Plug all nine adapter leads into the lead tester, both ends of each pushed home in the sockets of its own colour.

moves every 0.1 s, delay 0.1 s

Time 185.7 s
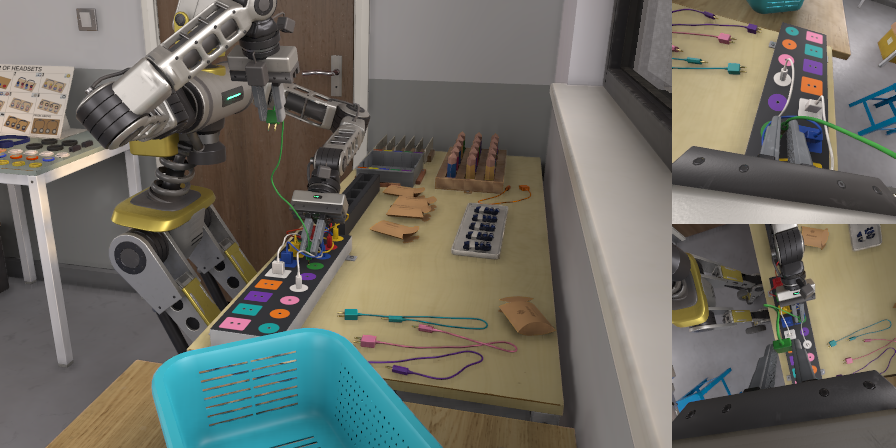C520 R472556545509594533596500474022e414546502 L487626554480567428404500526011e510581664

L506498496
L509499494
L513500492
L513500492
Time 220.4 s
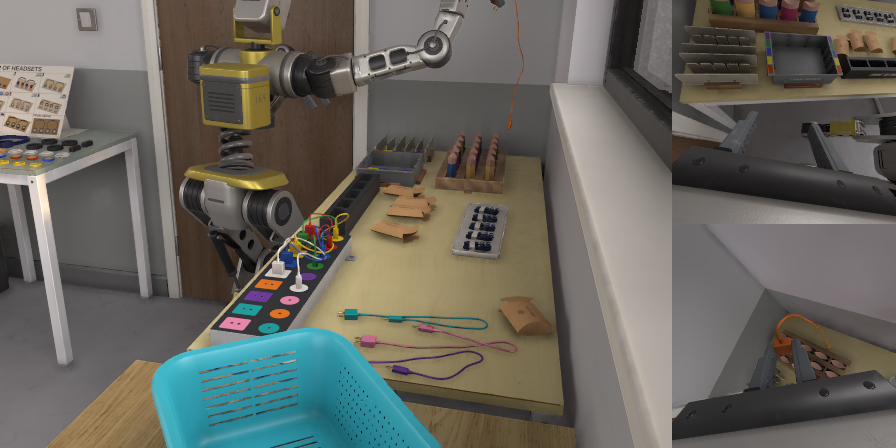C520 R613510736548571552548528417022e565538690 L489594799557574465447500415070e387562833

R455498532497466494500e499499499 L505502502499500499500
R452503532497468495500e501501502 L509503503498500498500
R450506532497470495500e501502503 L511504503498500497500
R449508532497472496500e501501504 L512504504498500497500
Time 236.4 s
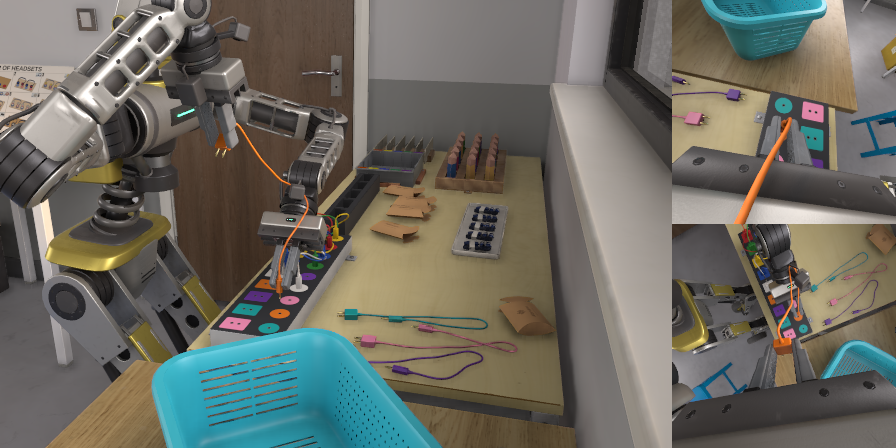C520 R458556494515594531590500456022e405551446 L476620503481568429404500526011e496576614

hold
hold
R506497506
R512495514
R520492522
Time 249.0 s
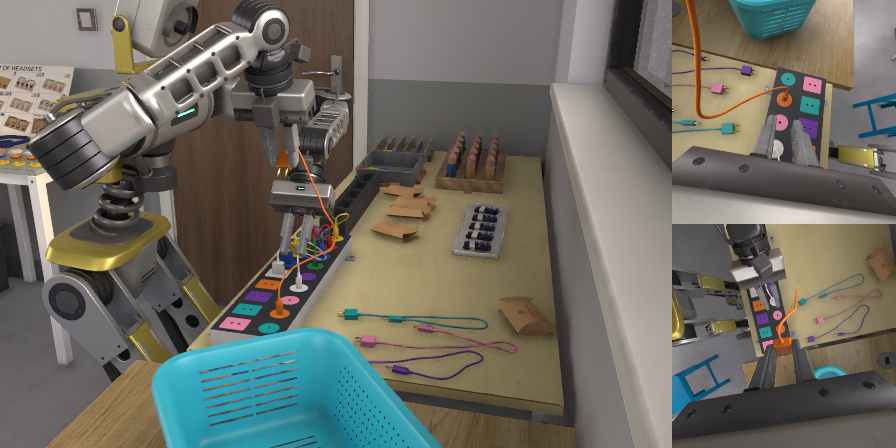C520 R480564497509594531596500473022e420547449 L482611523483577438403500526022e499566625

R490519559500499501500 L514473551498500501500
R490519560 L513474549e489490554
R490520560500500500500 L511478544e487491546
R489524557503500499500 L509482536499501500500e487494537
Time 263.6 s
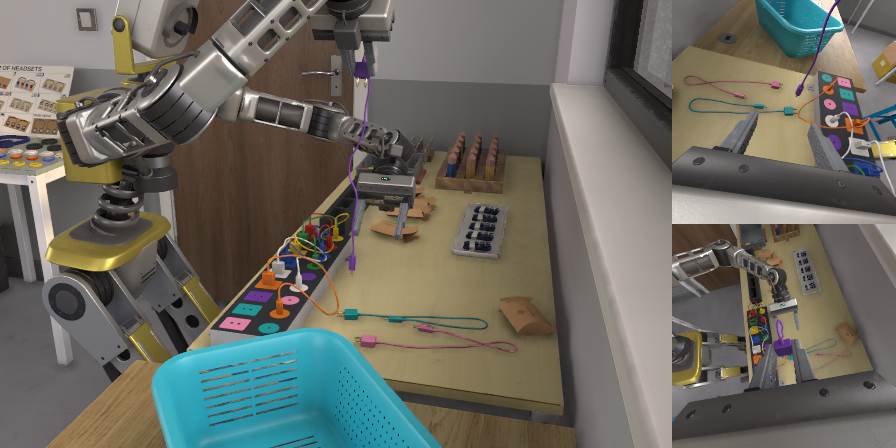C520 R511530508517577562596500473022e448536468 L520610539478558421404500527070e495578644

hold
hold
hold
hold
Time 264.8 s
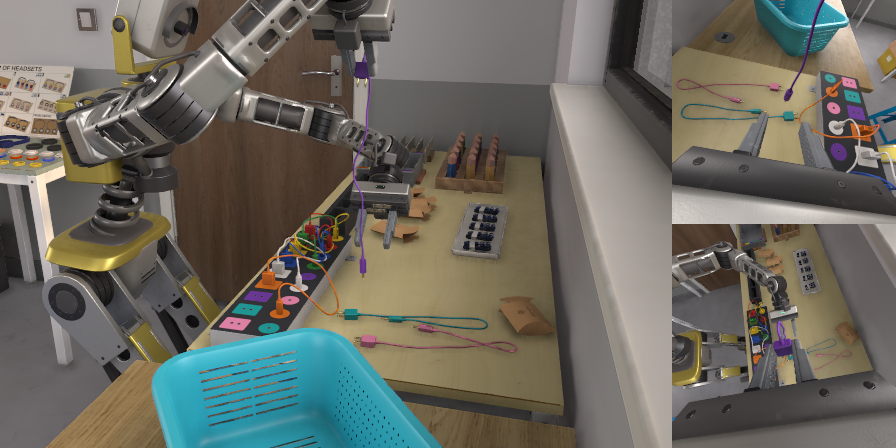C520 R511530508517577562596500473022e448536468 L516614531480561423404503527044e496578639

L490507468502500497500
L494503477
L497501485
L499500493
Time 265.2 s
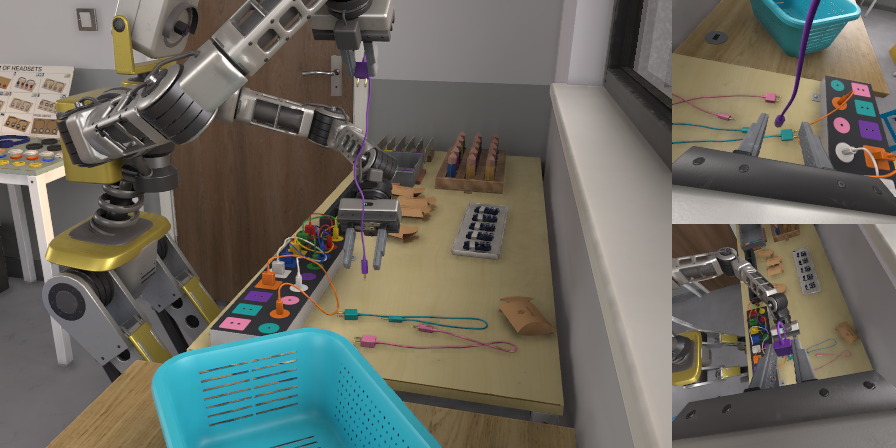C520 R511530508517577562596500473022e448536468 L512618518483564425404506527044e497577627

hold
L500500500
hold
hold
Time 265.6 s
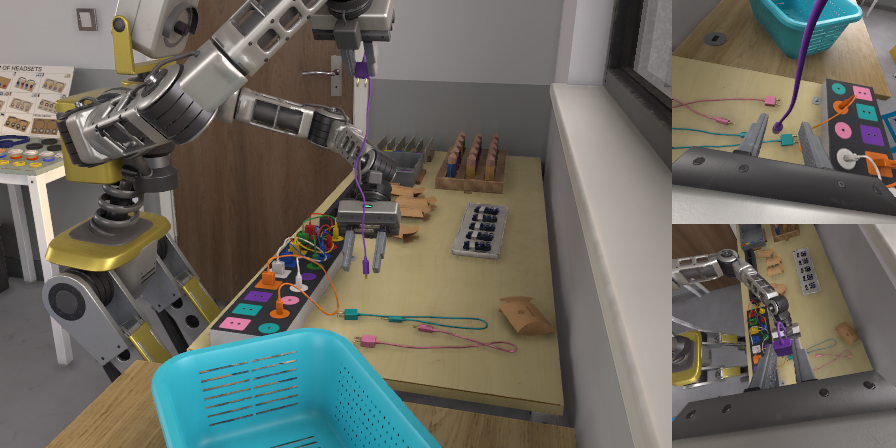C520 R511530508517577562596500473022e448536468 L512618516484564425404506527044e497577625

hold
hold
hold
hold
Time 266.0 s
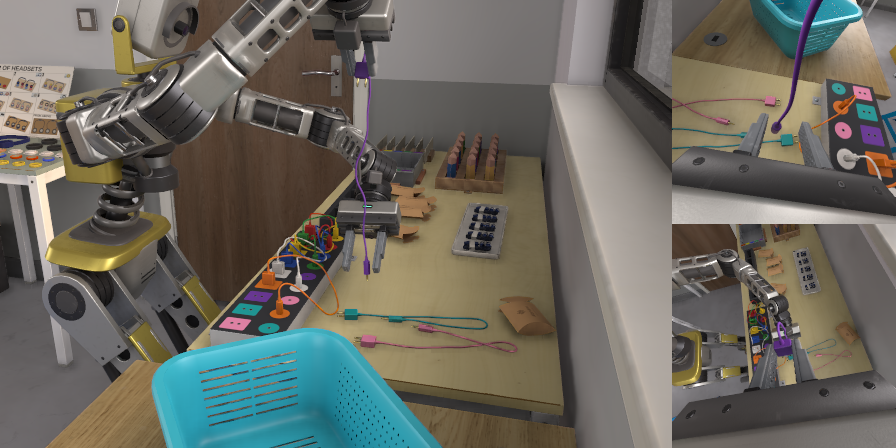C520 R511530508517577562596500473022e448536468 L511618516484564425404506527044e497577625

hold
hold
hold
L506498500497500499490
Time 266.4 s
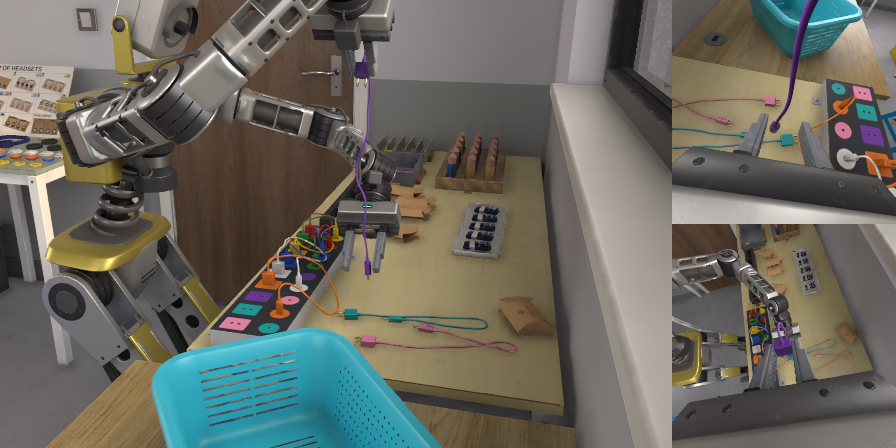C520 R511530508517577562596500473022e448536468 L511618516484564425404506527044e497577625

L511497501494500499482
L509498501
hold
hold
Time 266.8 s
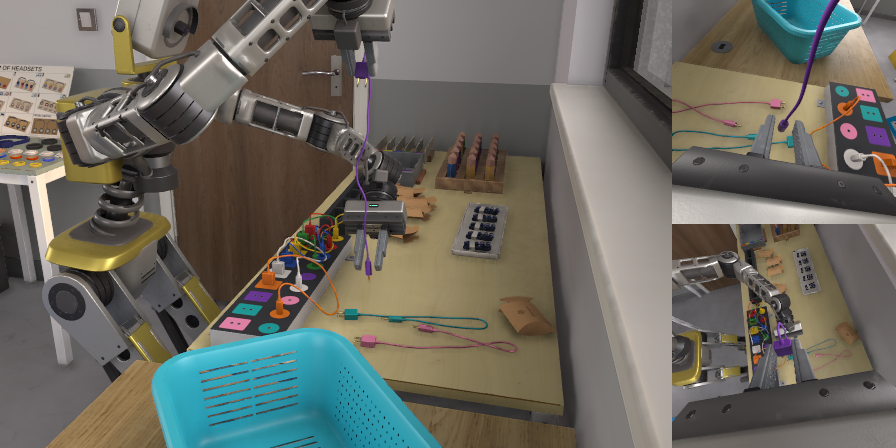C520 R511530508517577562596500473022e448536468 L515617516484560422404509526026e496579626

L500500500500500500474
hold
hold
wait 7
R491506506498500500500 L493496507501500500500
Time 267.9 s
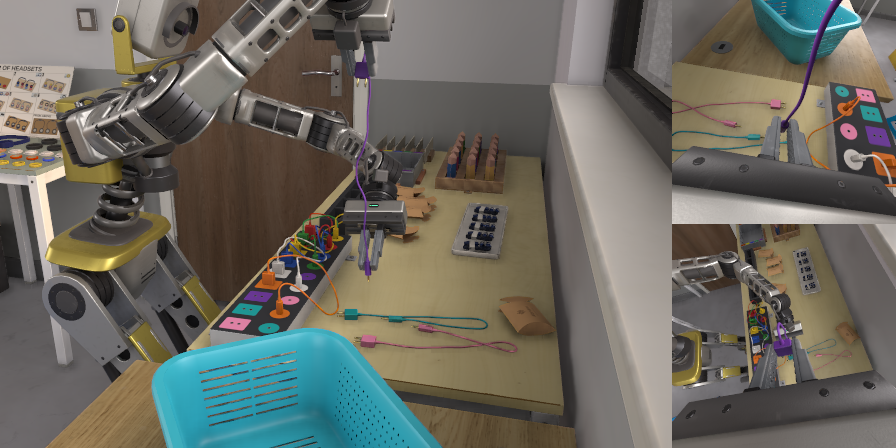C520 R511530508517577562596500473022e448536468 L515617516484560422404509526011e496579626

R481512512496500501500 L484492515502500501500
R468518519493500502500e485509483 L475487525503500501500
R460523524491500503500e481508482 L468484531504500502500
R454527527490499503500 L463482536505500503500
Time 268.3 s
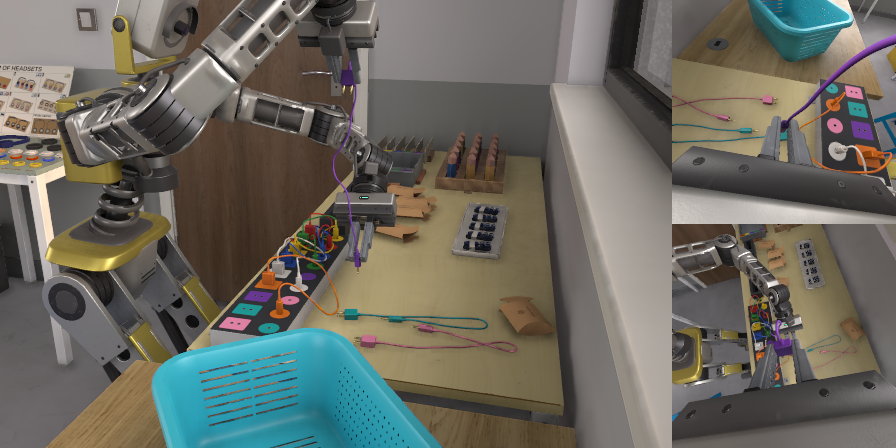C520 R503535512516581557596500473022e444539464 L509614522484562423404507526011e497576633

R452528528490499504500 L461484537505500503500
R453528528489499504500 L463496535504500503500e494485533
R455526527490500503500 L467509531504500502500
R462522523492500503500 L479522520503501502500
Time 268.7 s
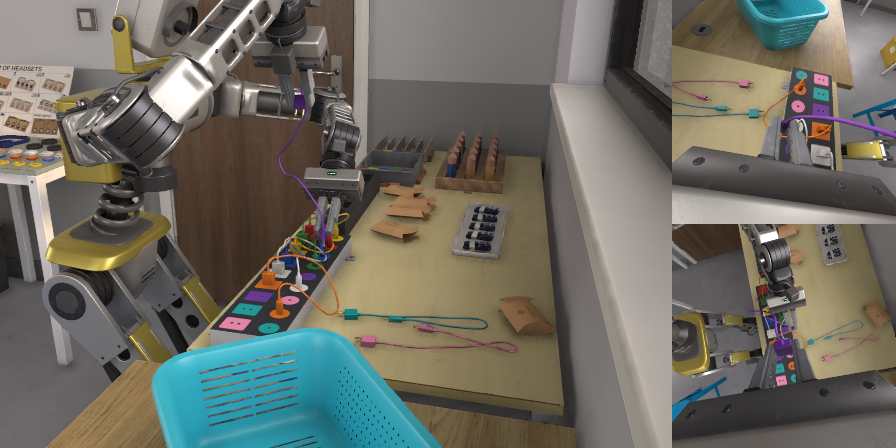C520 R484547524512589544596500473022e438542458 L493608537482566427403502526011e495568649

R470518518493500503500 L490528509
R480512512495499502500 L498525503
R487507508497499501500 L500516501
R493503504 L500508500
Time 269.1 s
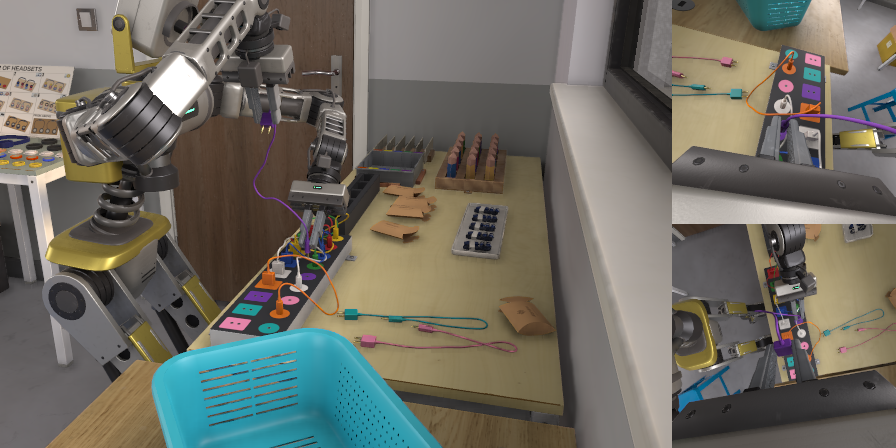C520 R470555532509594534596500474022e438541459 L487618543480567429404500527011e493572653

hold
hold
hold
hold
L500504499
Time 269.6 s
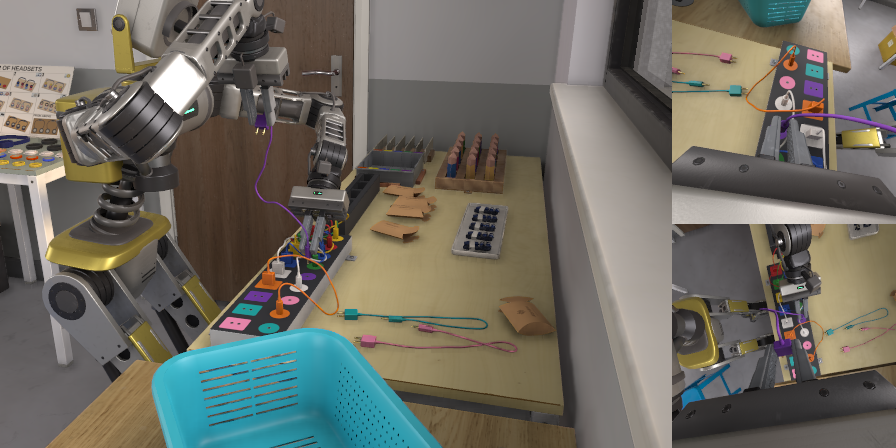C520 R469555533509594533597500474022e438541459 L487620543480568429404500526011e493573653

L500508498
L500510497
L500510496
L500509497
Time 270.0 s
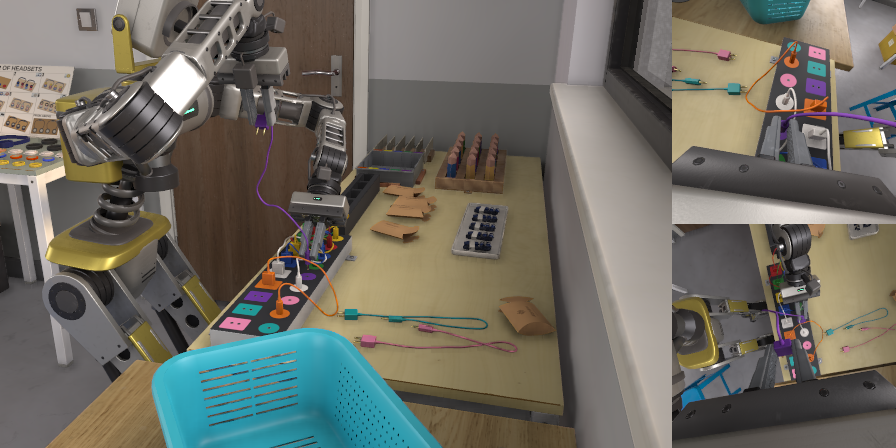C520 R469555533509594533597500474022e438541459 L487623542480568429404500527011e493574652

L499507498
L499506499
L500506499
L500506500
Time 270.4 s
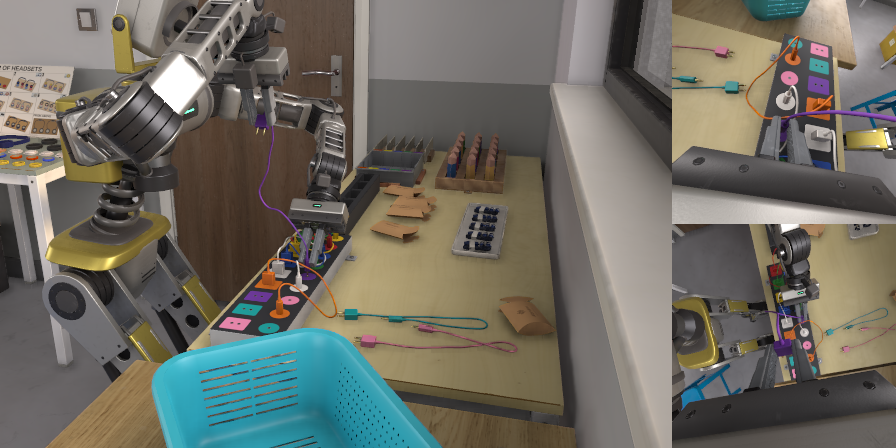C520 R469555533509594533597500474022e438541459 L487626541480567429404500527011e493576651

L500506500
hold
hold
L501507502
L501509502
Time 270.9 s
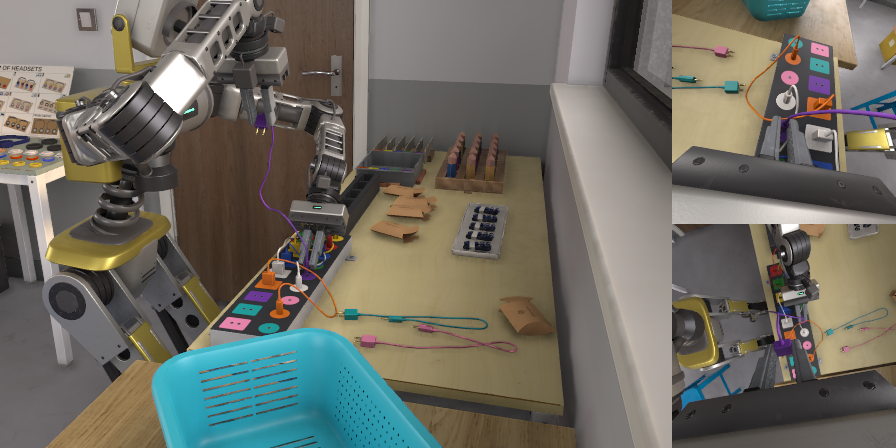C520 R469555533509594533597500474022e438541459 L487627541480567428404500527011e493577651

L501513502
L501514502
L501516502
L501519502
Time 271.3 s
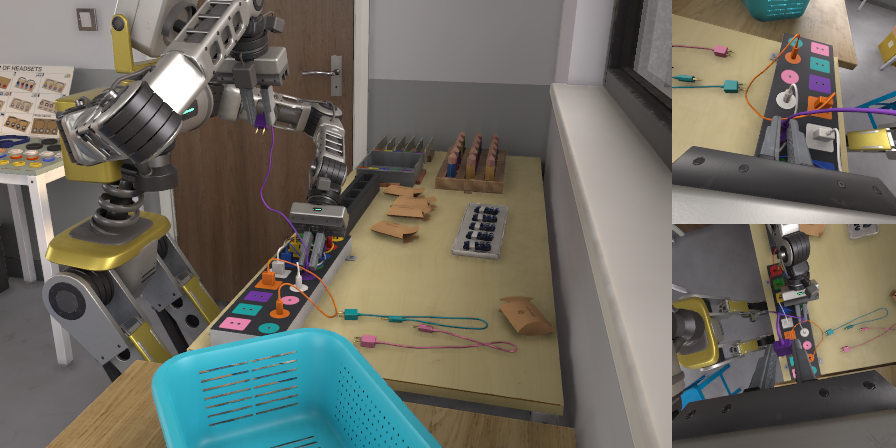C520 R468555533509594533597500474022e438541459 L487628541480566427404500527011e492578651

L501519502
R502501499
hold
hold
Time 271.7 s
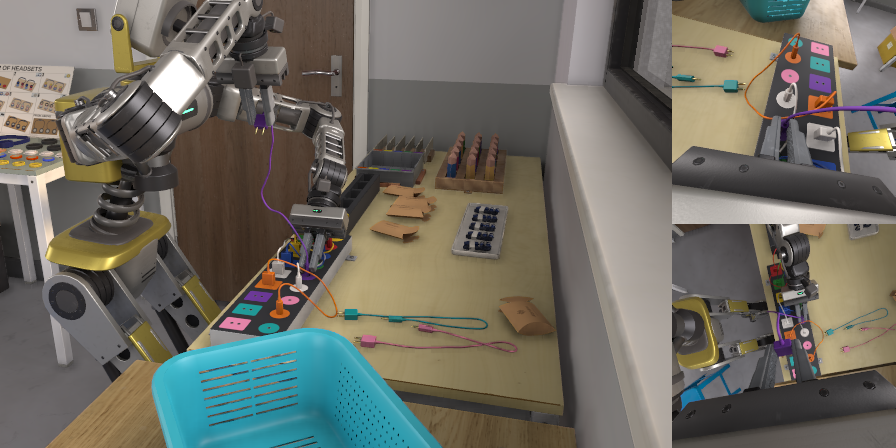C520 R468555533509594533597500474022e438541459 L487629541480565427404501527011e492579652

L501517502
L501518502
L501518502
L501519502
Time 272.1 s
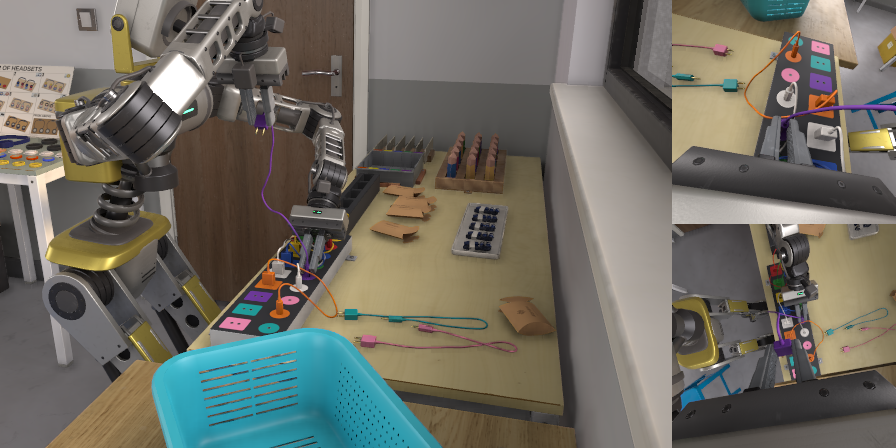C520 R468555533509594533597500474022e438541459 L487629541480565427404501527011e492579652

L501520502
L501521502
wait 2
L501513501
L501505500
L500501500
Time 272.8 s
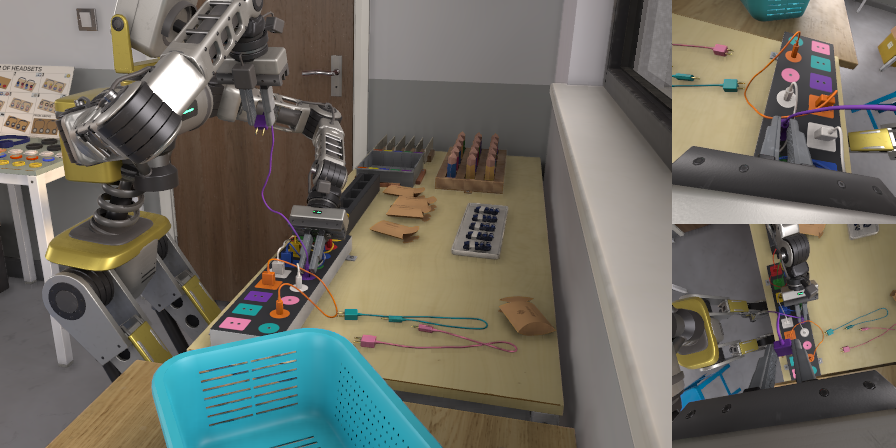C520 R468556533509594533597500474022e438541459 L487629541480566427404500527011e492579652

L500498500
hold
L501497501
hold
hold
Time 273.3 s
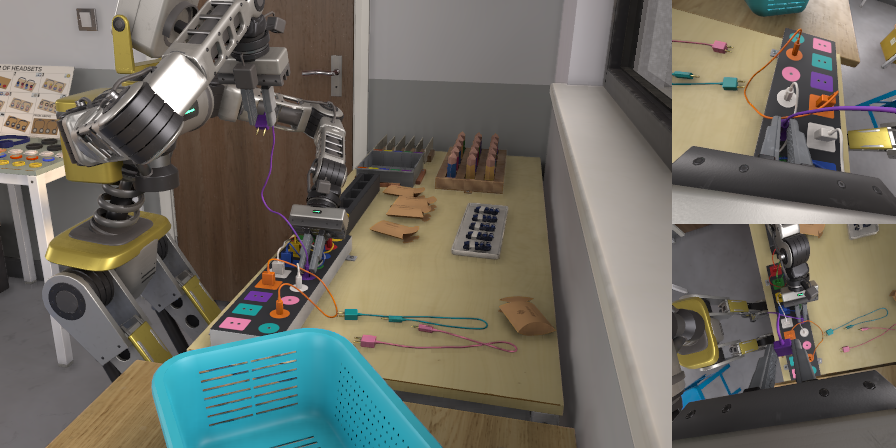C520 R469555533509594533597500474022e438541459 L487629541480568429404500527011e493578651

L501498501500500500511
L501499501
hold
hold
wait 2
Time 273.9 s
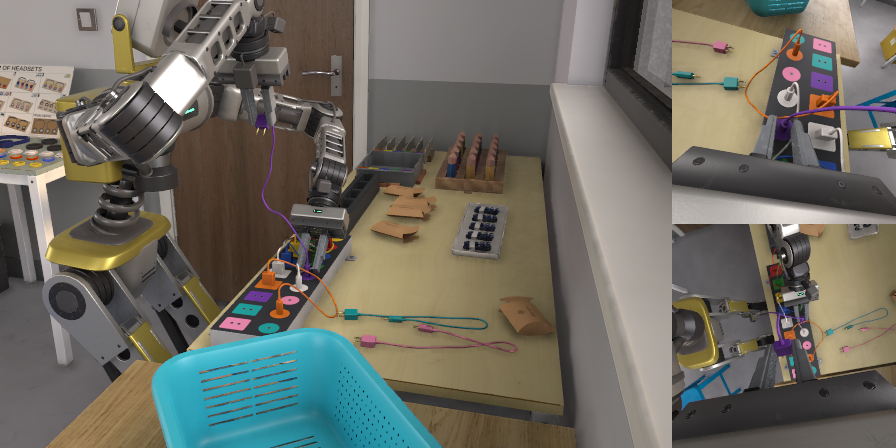C520 R469555533509594533597500474022e438541459 L487629541480568429404500526022e493578651

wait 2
R501504505 L501491506
R503508511 L503481513e499486514
R504513517499500500500 L506470523
R506517522 L508464530501500499500
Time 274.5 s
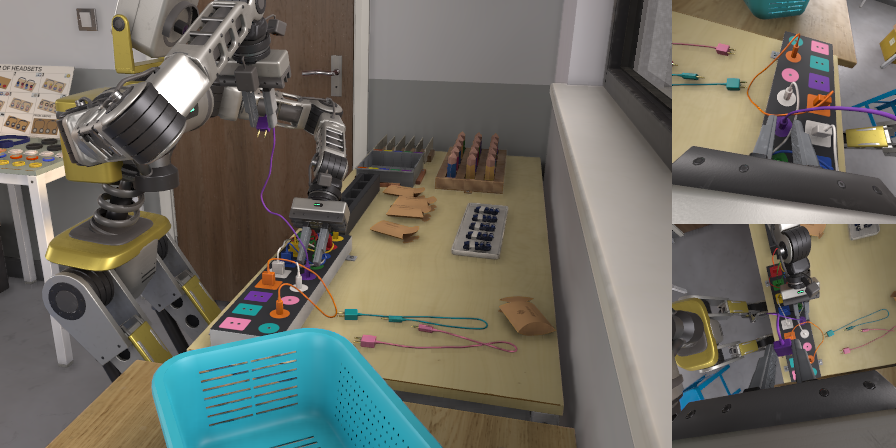C520 R469557535509594533597500474022e439541460 L487625544480568429404500526022e492575654

R508522528499500500500e519500515 L510463538503500499500
R509527533e522502518 L511465542504500499500
R509535535502500500500e521509517 L512466544503500499500
R508543530505500499500 L512467544503500500500
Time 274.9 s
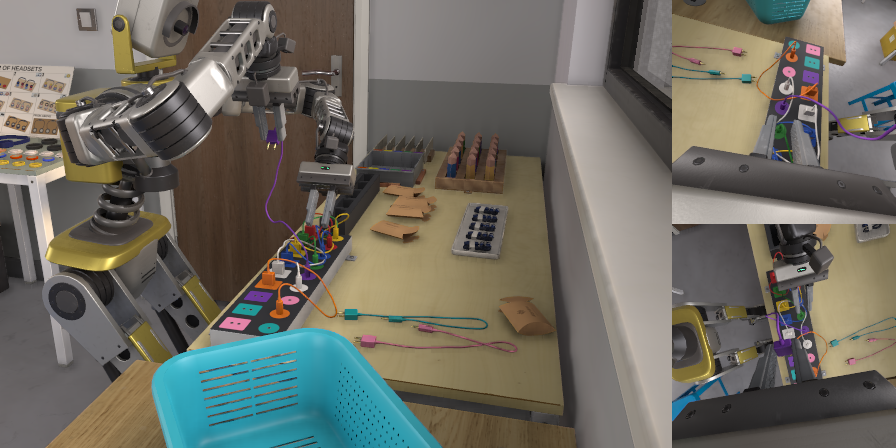C520 R472566547509595531597500474022e448541466 L492610559482570431403500526022e487566667

R502548508512500496500 L511471539503501500500
R495549484519500495500 L508476531503501499500
R490543464522500494500 L506483521503500499500
R488535456522500494500 L504490514502500500500
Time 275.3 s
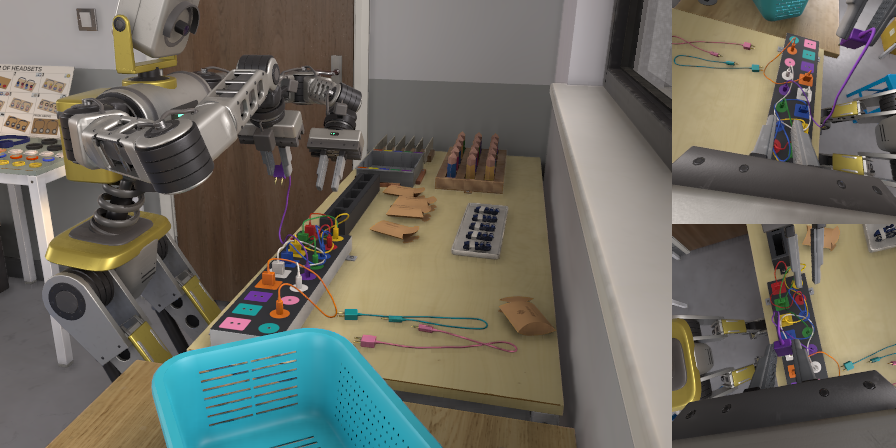C520 R474586551512588546597500474022e443556460 L496597576483573434404501526022e479560679

R487531454521500495500 L502495507
R487530454520500495500 L501499502
R489532456518500495500
R490535458517500495500 L500501500
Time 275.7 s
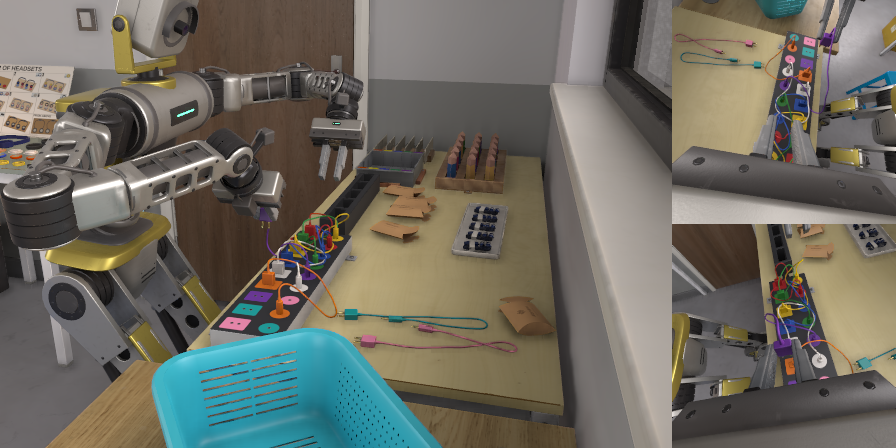C520 R468600532519567571597501474022e403566446 L497594580483574435403500526022e477559681

R492537467512500496500
R494535478507500497500
R497528489
R498519495
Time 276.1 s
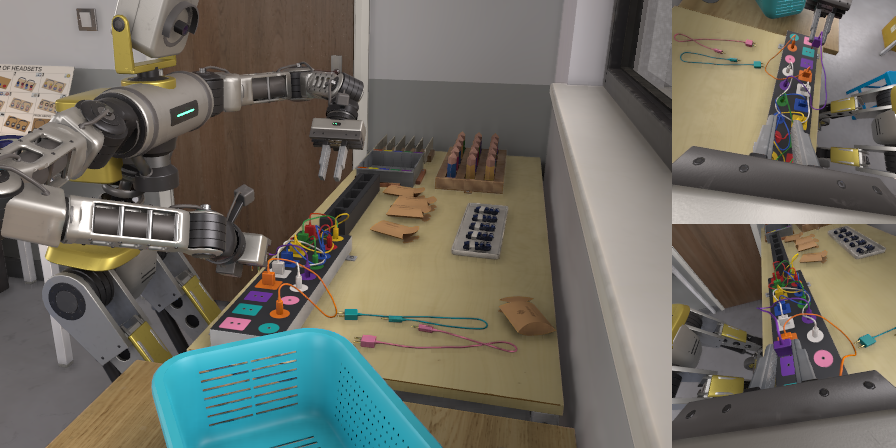C520 R465615518523552583596500473022e389563446 L497594580483574435404500526022e477559681

R499510498
hold
R500501500
hold
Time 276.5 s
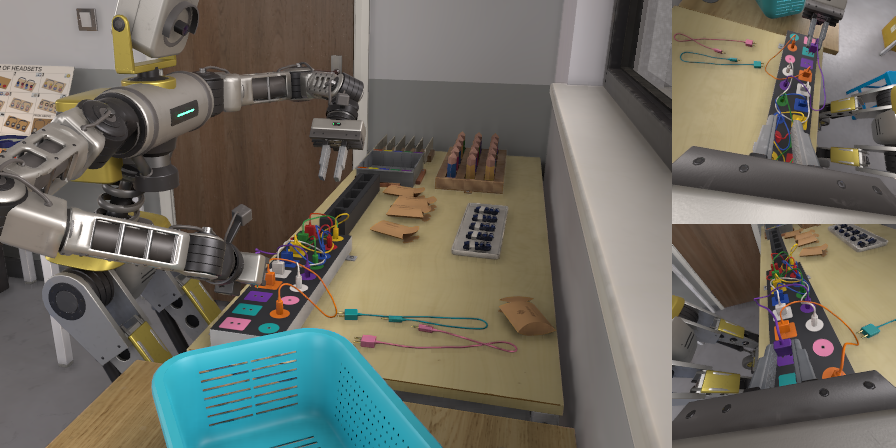C520 R464621517522551583596500474022e390564446 L497594580483574435404500526022e477559681

hold
R502503503
R503506505
R502509506
R502510505
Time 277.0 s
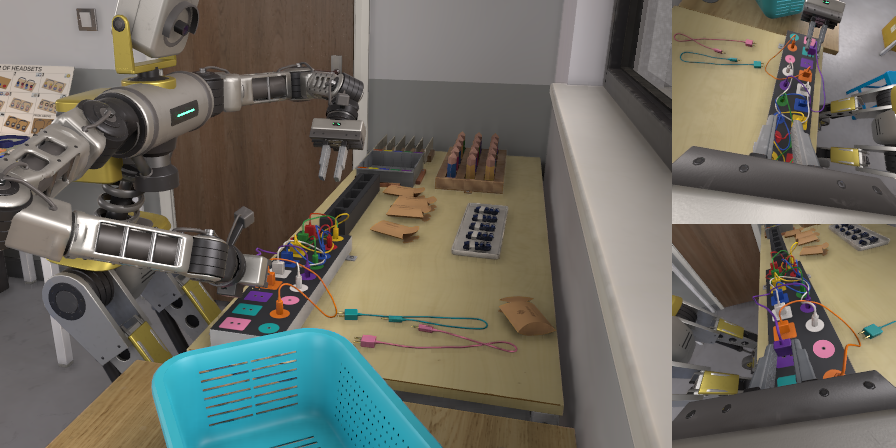C520 R465622518522551583597500474022e391566446 L497594580483574435404500526022e477559681

R501509505
R501507504
R501506503
R501506502
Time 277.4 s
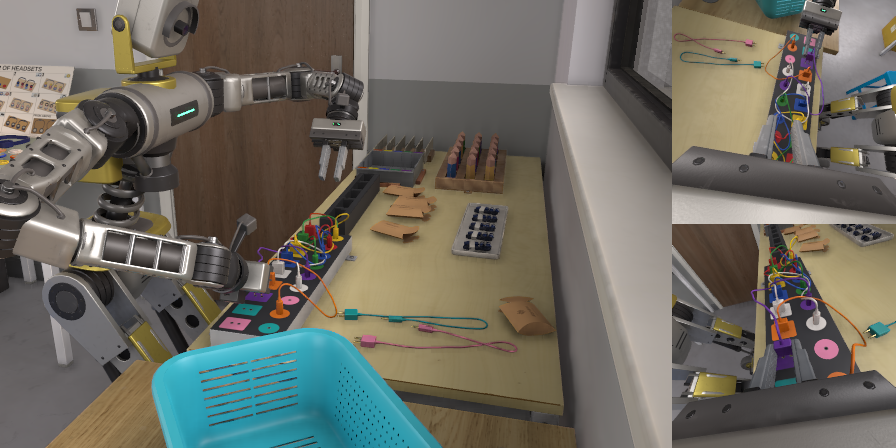C520 R465626520522551583597500474022e393568446 L497594580483574435404500526022e477559681

R500505500
R500504499
R500504499
hold
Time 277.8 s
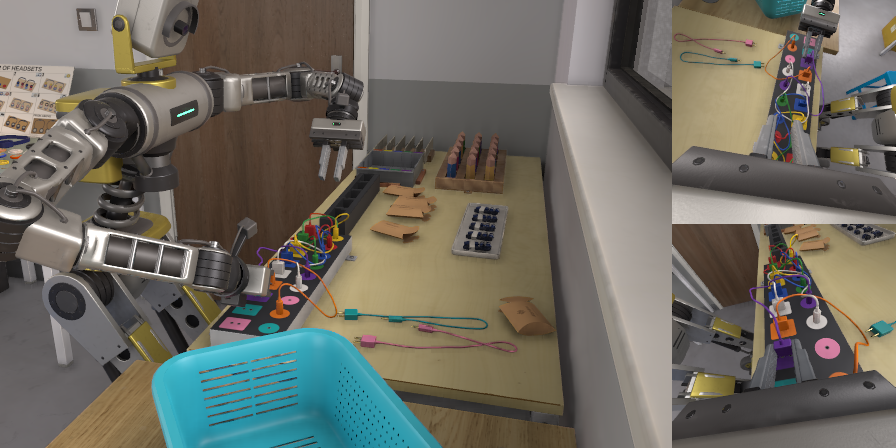C520 R465627520522551583597500474022e394569446 L497594580483574435404500526022e477559681

hold
R500506498
R499509498
R499512498
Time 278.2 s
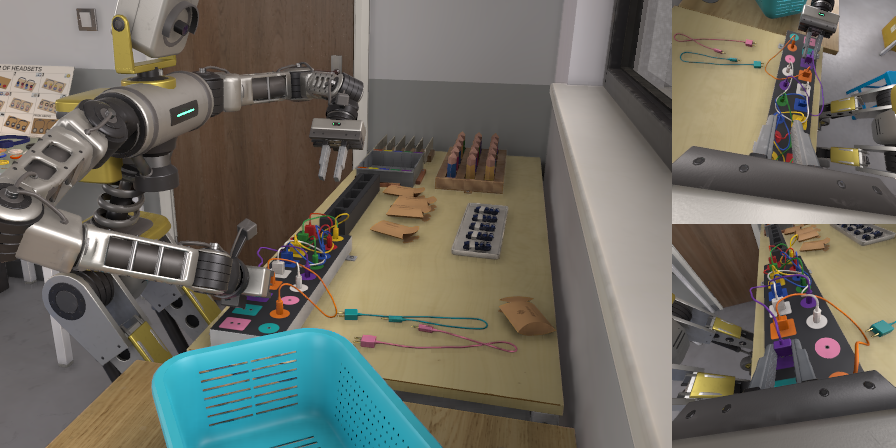C520 R465628520522550583597500474022e394570446 L497594580483574435404500526022e477559681

R499512498
R499515498
R500518498
hold
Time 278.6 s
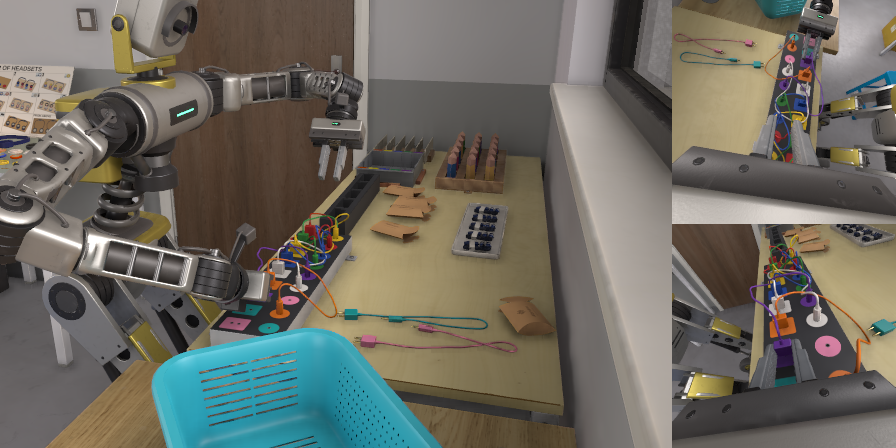C520 R465630520523549584597499474022e394571446 L497594580483574435404500526022e477559681

R499514498
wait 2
R500509499
R500504499
R500501499
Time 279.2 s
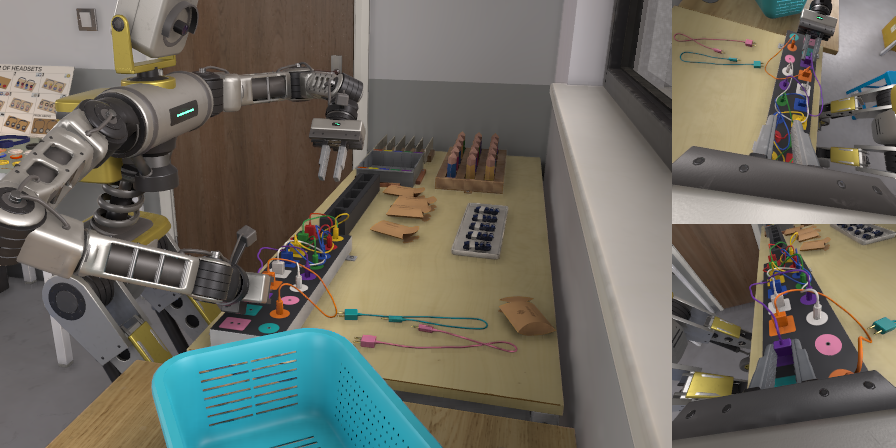C520 R465630520523549584597500474022e395571447 L497594580483574435404500526022e477559681

R500498499
hold
R500497499
hold
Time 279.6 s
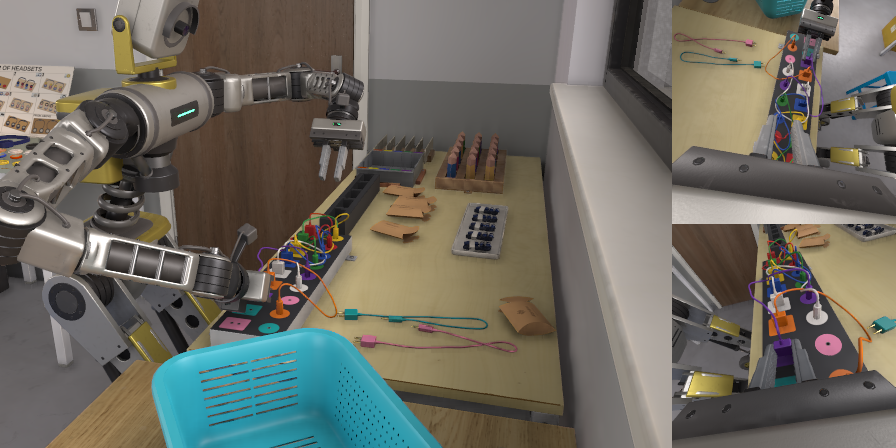C520 R465630520523551583597500474022e394571446 L497594580483574435403500526022e477559681

hold
R500498499500500500511
R500499499
hold
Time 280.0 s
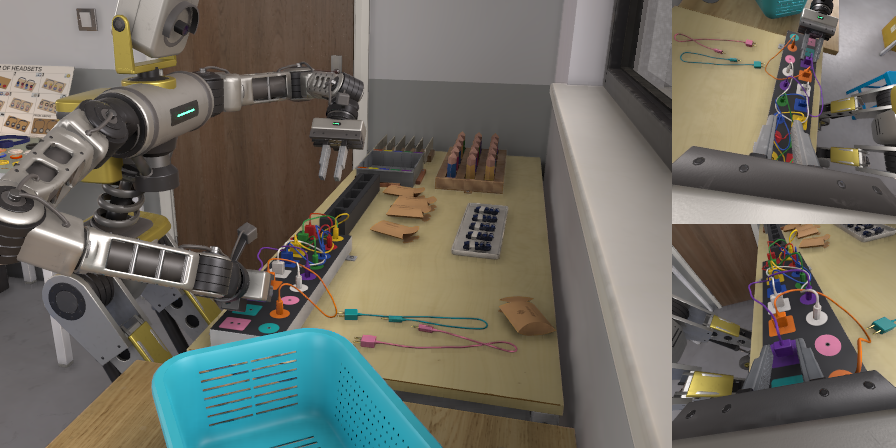C520 R465630520523551583597500474033e394570446 L497594580483574435404500526022e477559681

hold
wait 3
R498490494
R498479487
R504468479497502501500
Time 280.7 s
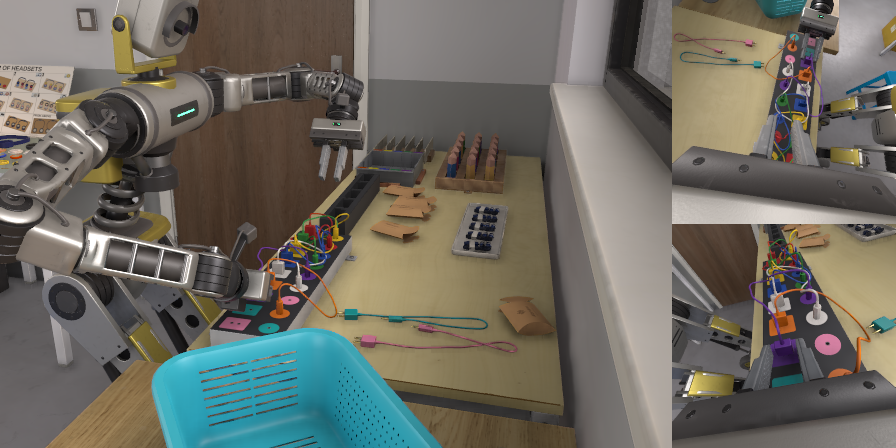C520 R465628519523551583597500474033e393569446 L497594580482574435404500526022e477559681

R514462475492504503504
R528464475486507506500
R539472478481510508500e523502498
R545484483478515511500e540506499
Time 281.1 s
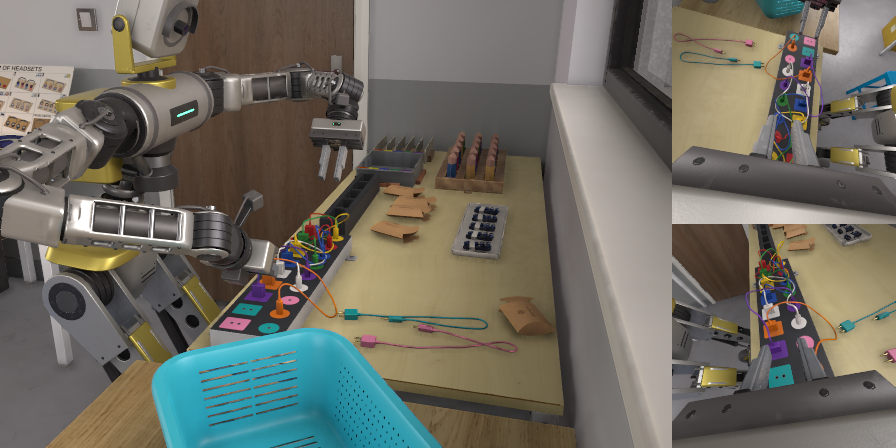C520 R471614509525562575595501468037e391563446 L497594580483574435404500526022e477559681

R546496489476520513500e552507502
R542508496476524515500e561510508
R537515501478526516500e564508514
R532521507481527516500
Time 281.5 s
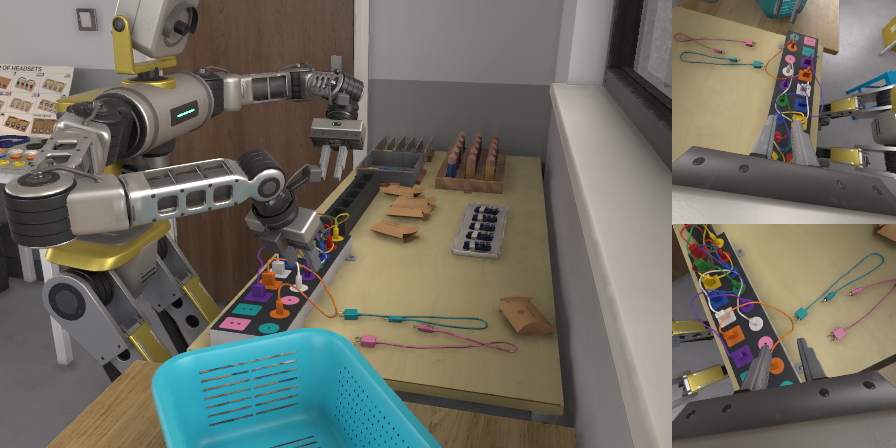C520 R490611504526587543583503444037e412566447 L497594580483574435403500526022e477559681

R528523511483528517500
R525522513485529518500
R523519514488529518500
R521516516490529518500
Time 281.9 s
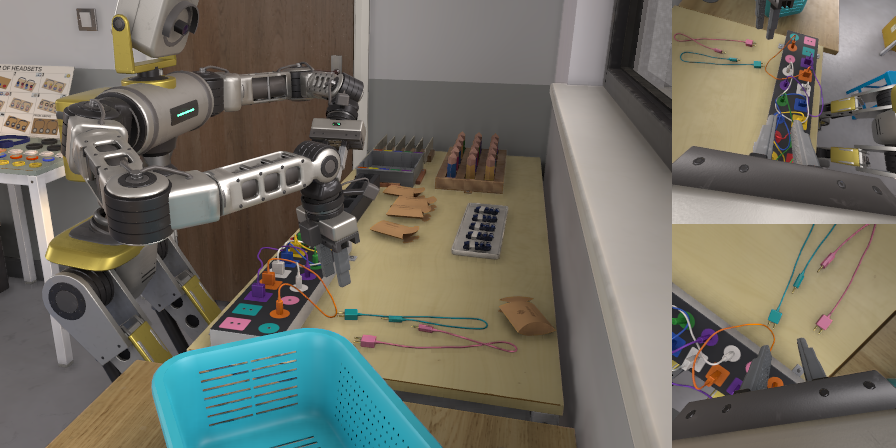C520 R502619508512599510553502415037e439569458 L497594580483574435404500526022e477559681

R519513516493528517500
R516508514495524515500
R512505510497519512500
R509504507499514508500
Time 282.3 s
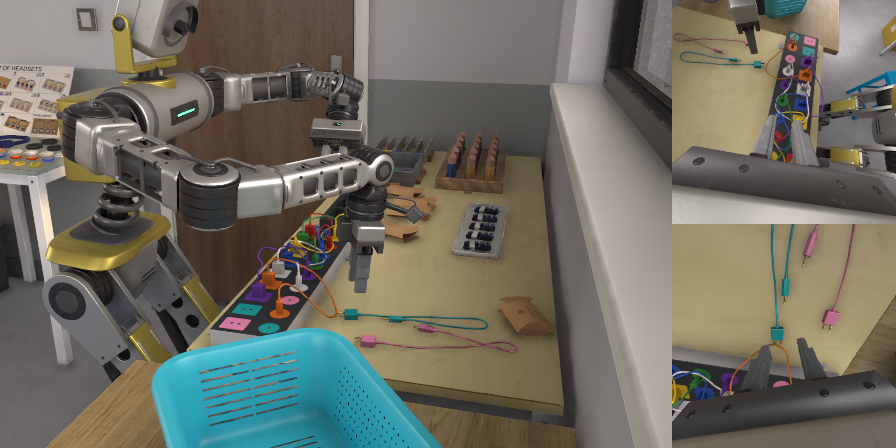C520 R510625514488599499515501401037e457570475 L497594580483574435403500526022e477559681

R506503505500509505500
hold
hold
hold
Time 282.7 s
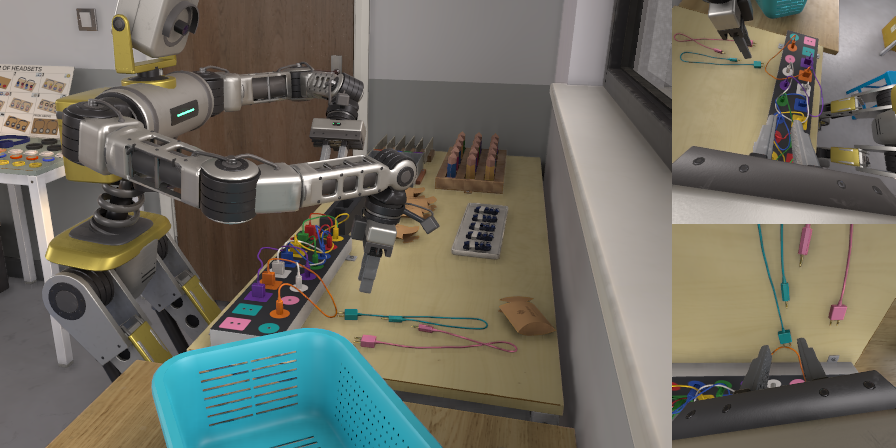C520 R513626517479598500500500400037e462570482 L497594580483574435404500526022e477559681

hold
hold
R497506500500500505500
R494511500500500510500
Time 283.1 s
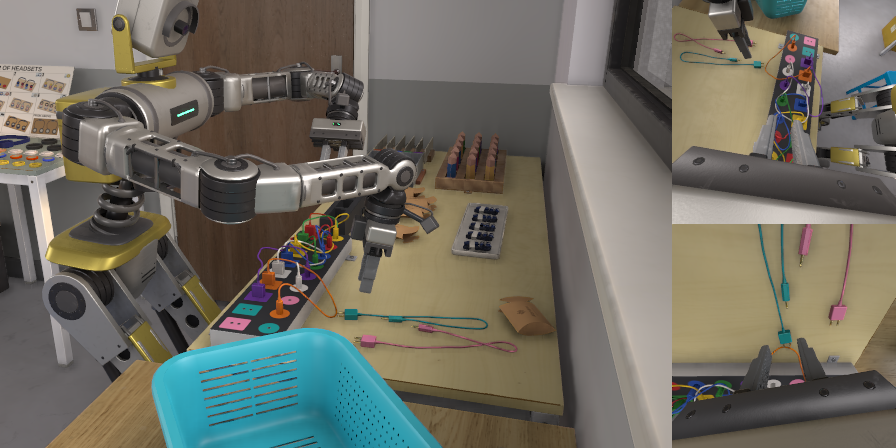C520 R513626517479598500501500400037e461570482 L497594580483574435404500526022e477559681

R492515500499500514500
R492516500499500515500
R491518501500500514500
R491518500500500512500
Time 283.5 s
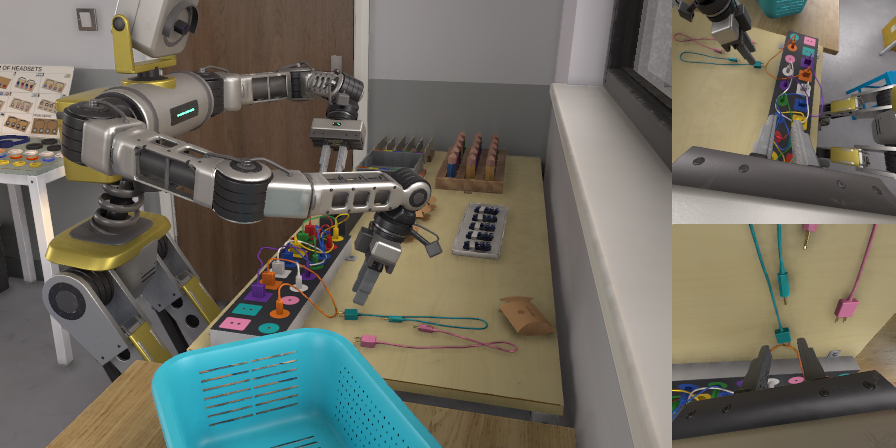C520 R510633517459591500500500400037e465573490 L497594580483574435403500526022e477559681

R494516500500500508500
R496514500500500504500
R497511500
R499507500
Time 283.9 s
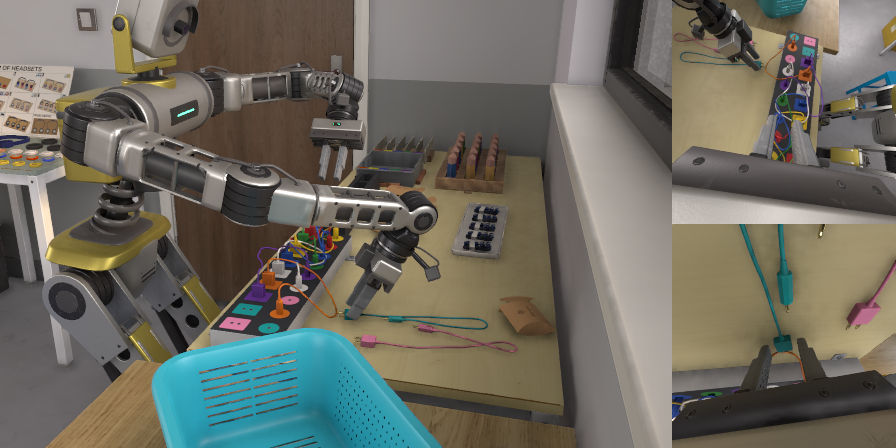C520 R507639517450586500500500400037e467577497 L497594580483574435404500526022e477559681

R500503500
R500501500
hold
hold
R500500500500500500463
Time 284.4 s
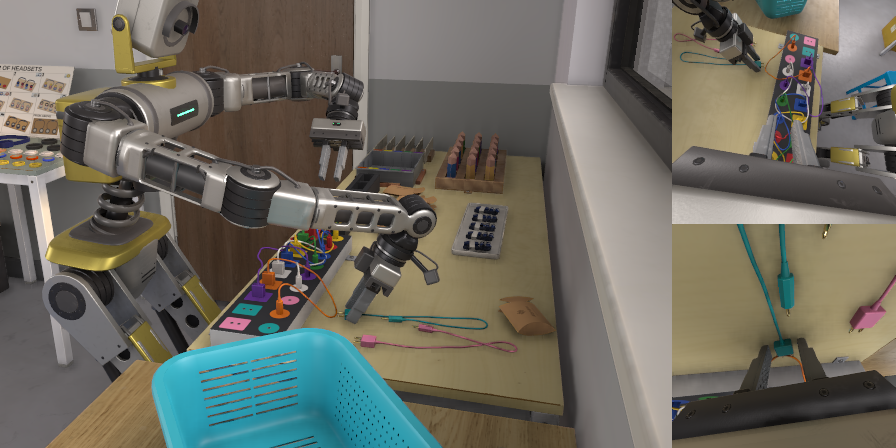C520 R507640517450587500500500400037e467578497 L497594580483574435404500526022e477559681

hold
hold
hold
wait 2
R500489500 L500500500500500500540
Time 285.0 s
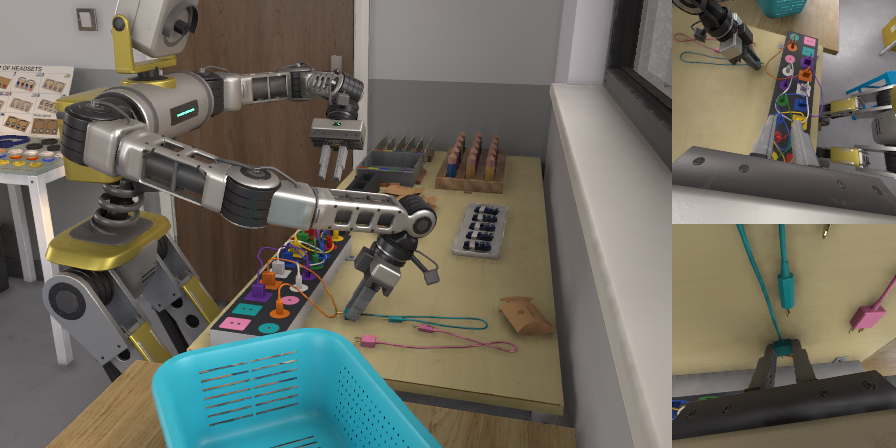C520 R507640517450587500500500400022e467578497 L497594580483574435404500526022e477559681

R502476500500499498500 L500500500500500500540
R505462499501495493500e498473478 L500500500500500500537
R507453498503491489500e497461473
R509447497505488486500e493459472
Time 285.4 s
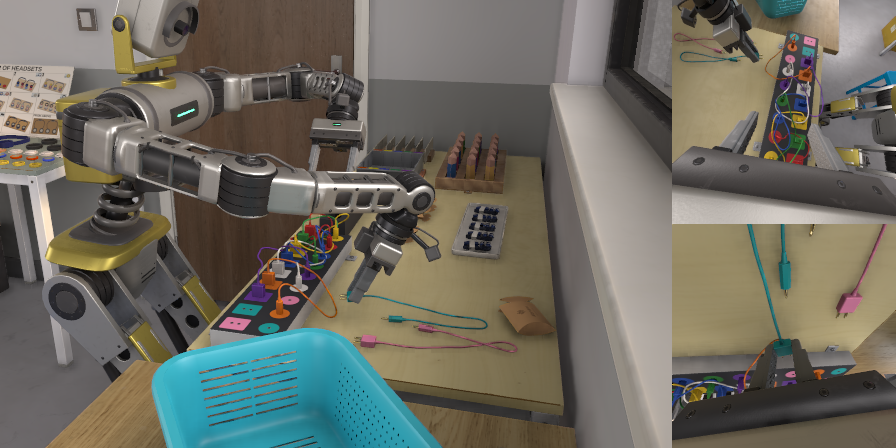C520 R508629516456590498506500400022e466572492 L497594580482574435404500526070e477559681

R511445497506487484500e491465475
R512445497506486483500e489472478
R513444497506486483500
R513444496507485484500 L503502496499500500500
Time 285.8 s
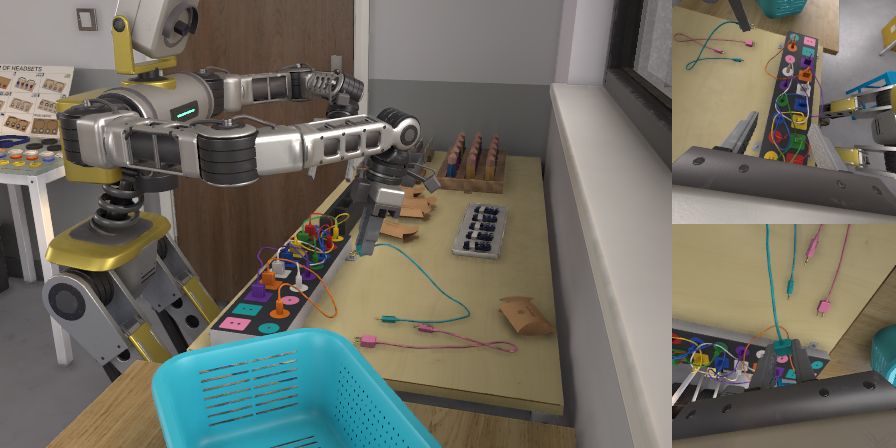C520 R513605515479598499526505404022e462557481 L497594580482574435404500526070e477559681

R512444495508485484500 L508505492
R510444493508485484500 L513507486498500501500
R508444492509484484500 L516508482497500501500
R507444492510483484500 L518509480496500501500
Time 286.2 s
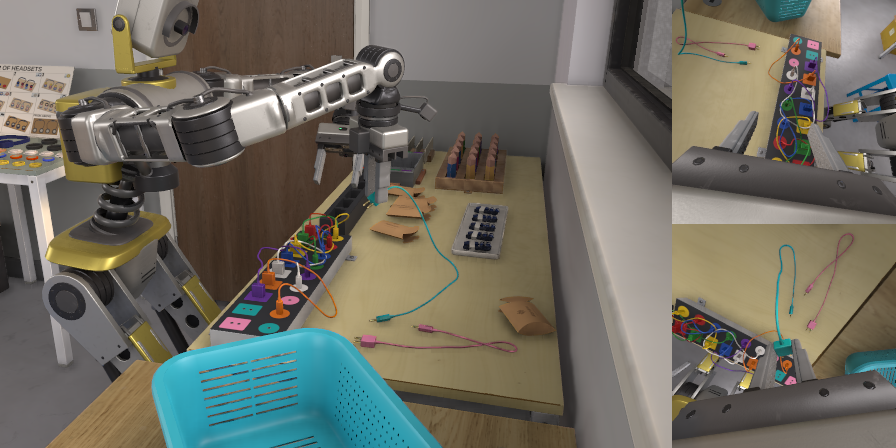C520 R518581513503600509548506413022e457547474 L501596575482573434404500526070e480560678

R506444491511482484500 L518509480496500501500
R504443491512482484500 L519509479496500501500
R502444492513481485500 L519509479496500500500
R502446494513480486500 L519509479496499500500e511506482
